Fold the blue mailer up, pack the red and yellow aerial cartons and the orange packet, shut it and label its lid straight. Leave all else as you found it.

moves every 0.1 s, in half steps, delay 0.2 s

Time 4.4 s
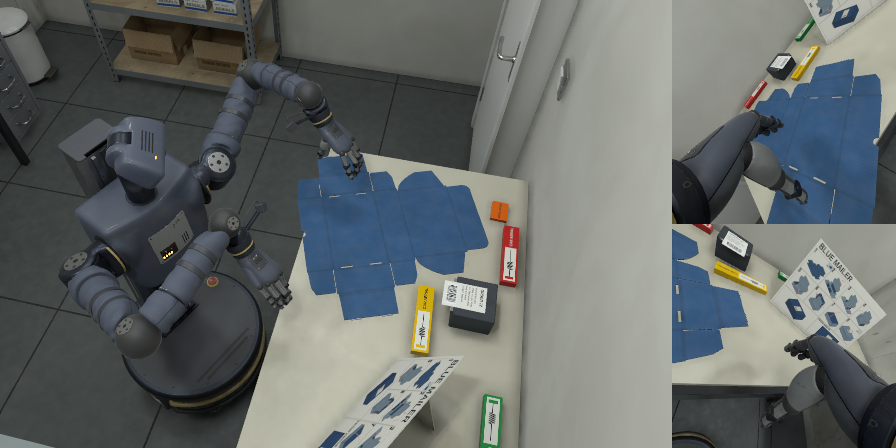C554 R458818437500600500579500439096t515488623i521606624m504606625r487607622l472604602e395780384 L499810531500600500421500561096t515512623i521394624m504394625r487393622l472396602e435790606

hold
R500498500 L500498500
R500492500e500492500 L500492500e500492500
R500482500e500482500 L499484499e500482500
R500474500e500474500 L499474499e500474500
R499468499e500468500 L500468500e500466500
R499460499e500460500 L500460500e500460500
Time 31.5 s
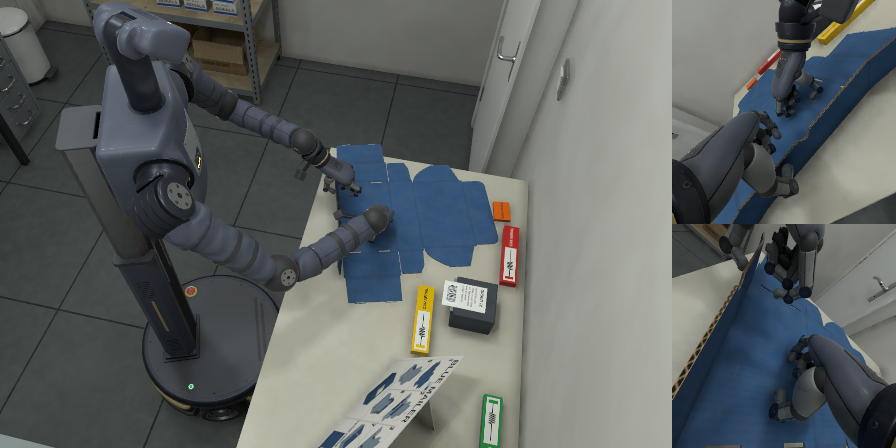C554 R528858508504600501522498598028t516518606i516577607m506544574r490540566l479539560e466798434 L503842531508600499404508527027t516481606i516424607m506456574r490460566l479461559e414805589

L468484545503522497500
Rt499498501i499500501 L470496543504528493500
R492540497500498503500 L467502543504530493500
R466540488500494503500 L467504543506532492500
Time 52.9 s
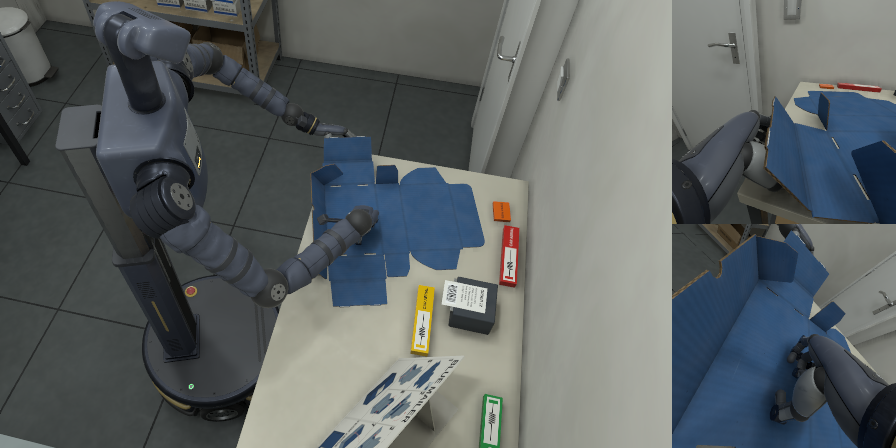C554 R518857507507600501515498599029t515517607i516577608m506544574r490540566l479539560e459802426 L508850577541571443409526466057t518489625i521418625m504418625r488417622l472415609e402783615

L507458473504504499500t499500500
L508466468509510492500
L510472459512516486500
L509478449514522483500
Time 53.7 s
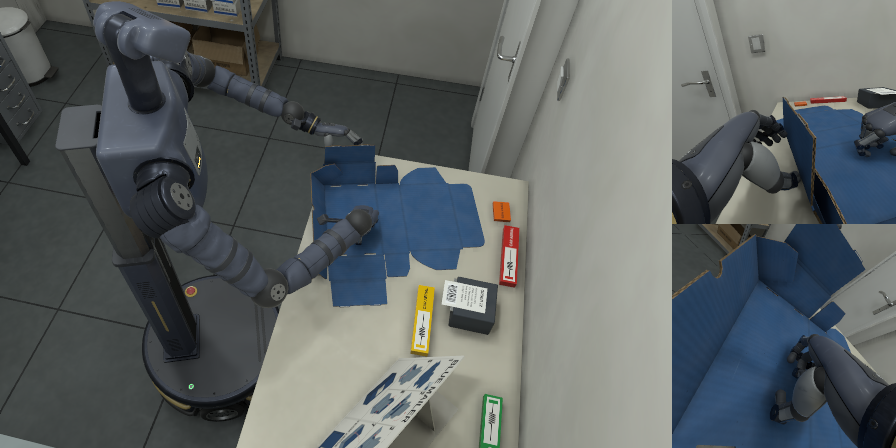C554 R518857507508600501515498599029t514517607i516577608m506544574r490540566l479539560e459802426 L509835560542573445410542488056t515489624i520417625m504418625r488417622l472415609e395791610

L506520567491480520500
L504524588497478523500t500501500i500499500m500499500r500499500l500499500
Ri500500501 L505516579508488520500t500509500i501490500m500491500r500491500l500492499
L504502552518502516500t500517500i500484500m500483500r500483500l500486496
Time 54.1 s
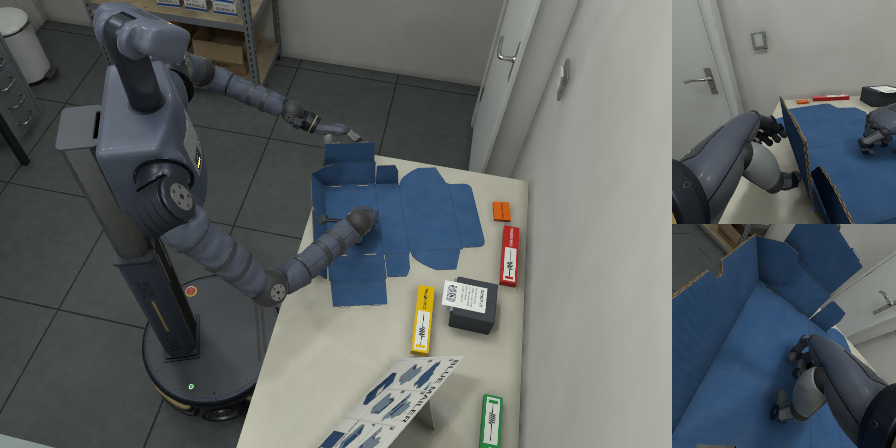C554 R518857507508600501515498599029t514517607i516578607m506544574r490540566l479539560e459802426 L509837566541574447409537482056t515489624i521418625m504418625r488417622l472415609e395791610

L504486530524514513500r500486500
L501478510527522510500i500493500
L500470500525526509500
Ri500500501 L500470497525528509500
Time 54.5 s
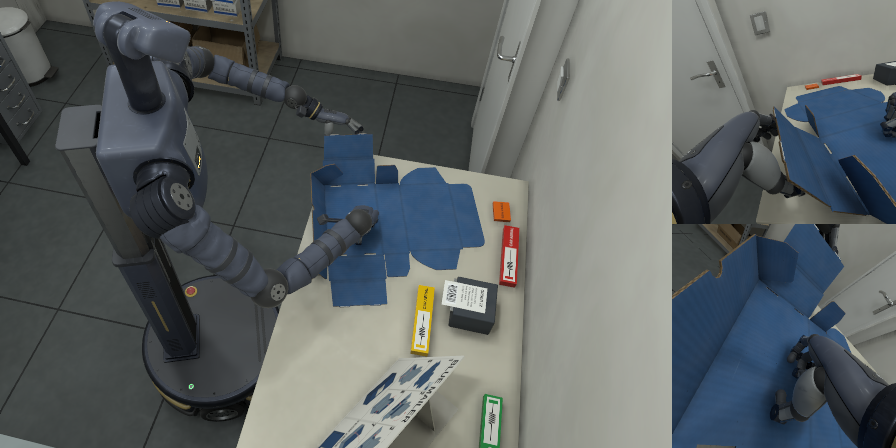C554 R518857507507600501515498599029t515517607i516577607m506544574r490540566l479539560e459802426 L507835576531585457405529489088t515505624i521402625m504402625r488401622l473404606e395786614

L501468496525528509500
L500470494524526510500
L500470494524526510500
L500470494525528509500
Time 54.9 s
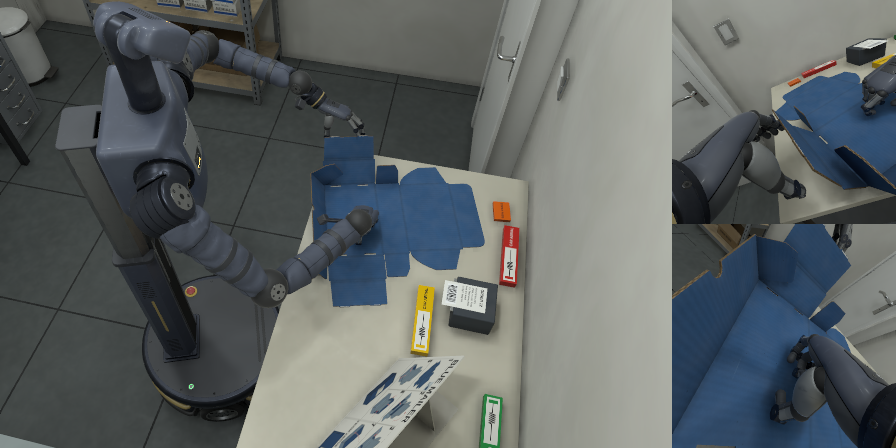C554 R518857507508600501515498599029t515517607i516577608m506544574r490540566l479539560e459802426 L505829576519593467404524511090t515506624i521401625m504401625r488400622l473403606e400776620

Ri500499501 L501470496525528509500
L500470494524528510500
L500470494525526509500
L500472494525526509500i500499500
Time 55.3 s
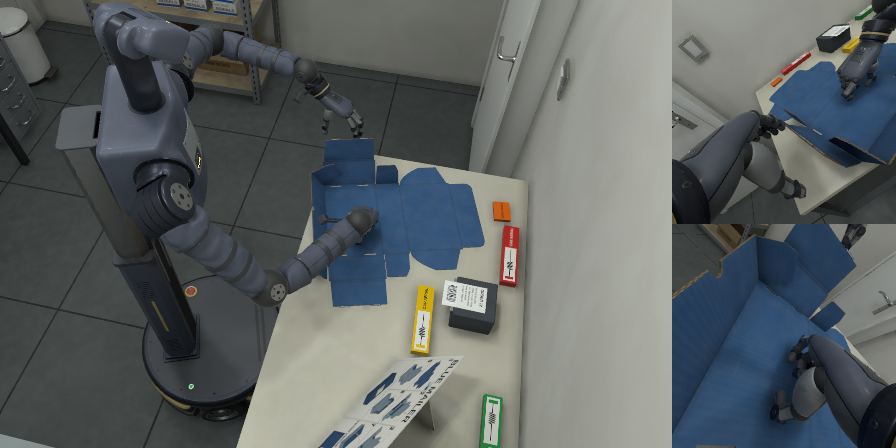C554 R518857507508600501515498599029t515517607i516577608m506544574r490540566l479539560e459802426 L503821575507599485408512537090t515506624i521401625m504401625r488400622l473403606e405771622

Ri499500500 L503480497518520507500
L506492500507510504500
Rt499501502 L507504502
Li500501500
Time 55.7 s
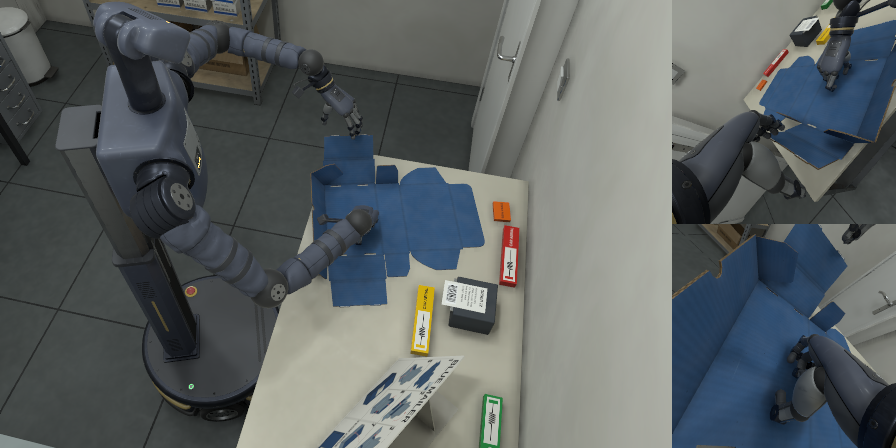C554 R518857507507600501515498599029t515517607i516577608m506544574r490540566l479539560e459802426 L501815574500600501415500552091t515506624i521400625m504401625r488400622l473403606e411769622

hold
hold
R500490497501500504500i500499501 L516504482500514500500
R497446491501504504500 L523502461500530500500
R499408482503512503500t501500501 L523498452500538500500
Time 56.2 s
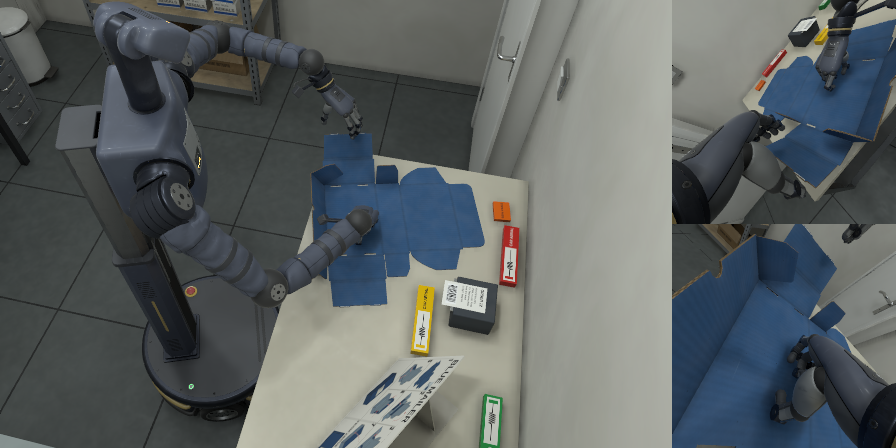C554 R518857507507600501515498599029t514517607i516577607m506544574r490540566l479539560e459802426 L501815574500600500415500553090t515506624i521401625m504401625r488400622l473403606e411769622

R491400465501520504500t502499499i500500499 L516494451500538500500
R482402456501526507500t502499498 L512492449500536500500
R479410453501528507500 L516496451500536500500
R472434454500528503500 L519500454500534500500
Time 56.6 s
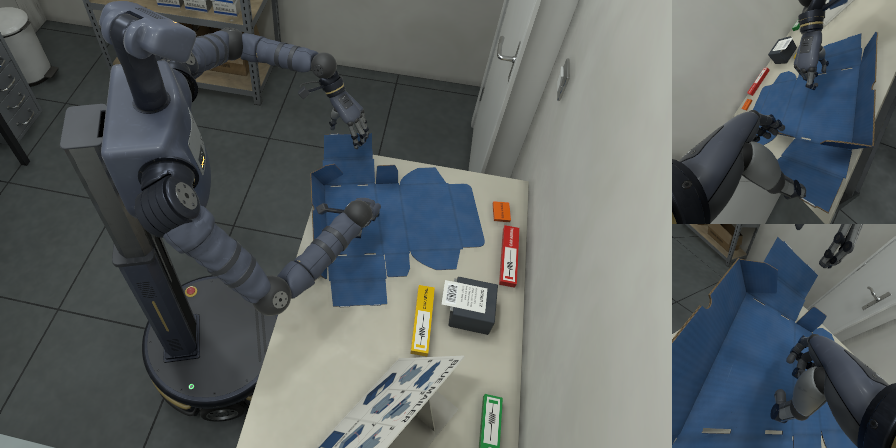C554 R517842503504600501524498597028t515517608i516576608m506544574r490540566l479539560e460801419 L506815565500600500431500572090t515506624i521401625m504401625r488400622l473403606e420773618

R458462454500524500500 L519506454500532500500
R437498455502520493500 L518512444500534500500
R420528455502516487500 L517522431500534500500
R409542455502514484500 L517536420500532500500
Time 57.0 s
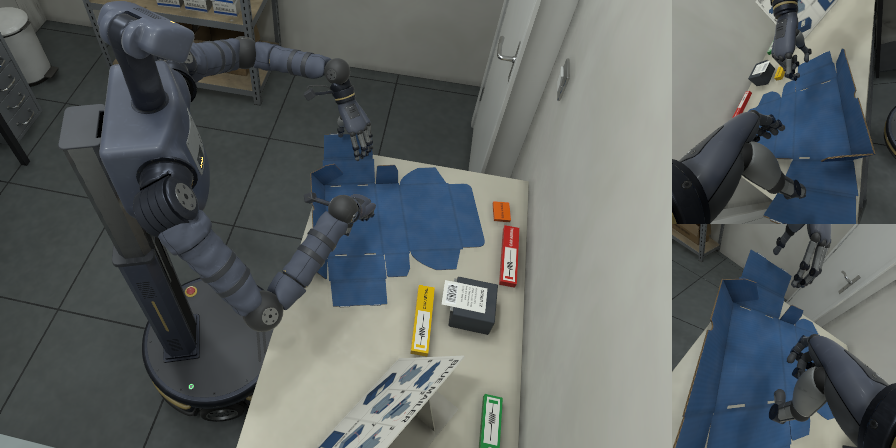C554 R510827492502600501543498590028t516517607i516577607m506544574r490540566l479539560e455800408 L510815554500600500452500588090t515506624i521401625m504401625r488400622l473403606e431775611

R410544456502514484500 L518548413500530500500e553518440
R411544458502514484500 L520554411500528500500
R419540459503514486500 L518550418499526499500
R448526475500508492500 L509530449500516497500
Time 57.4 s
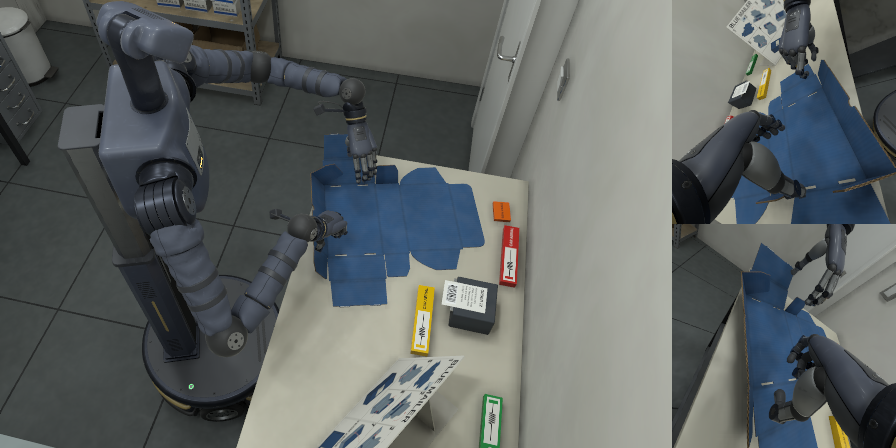C554 R492834483513599502553492584029t516517607i516577607m506544574r490540566l479539560e434803394 L514822537499600500475500597090t515506624i521401625m504401625r488400622l473403606e443780599

R482510493 L503510483
R499502501500500500500 L501502501
hold
hold
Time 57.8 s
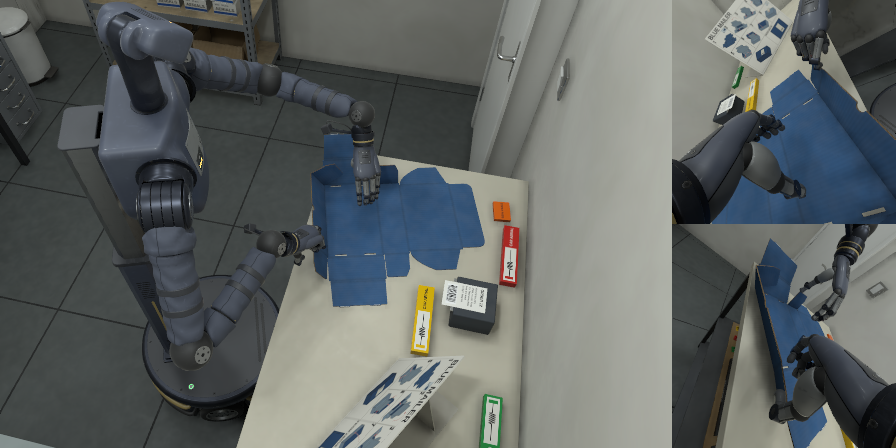C554 R481839477520598502557487581029t516517607i516577607m506544574r490540566l479539560e418803388 L516828526500600501488499599090t515506624i521401625m504401625r488400622l473403606e449782590

hold
hold
L497498500
L494498500
